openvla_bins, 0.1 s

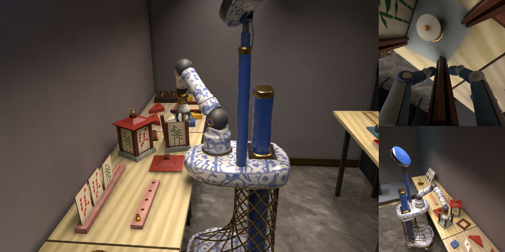R -36 -11 2094, 4 92 38, -16 -37 92, 29, tips 0 -21 146, 20 11 147, -21 10 146. Base. Camera 920, -3 -92 -39

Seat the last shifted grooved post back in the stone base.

128 128 128 128 128 128 65 128 127 128 128 128 128 128 128 128 128 128 128
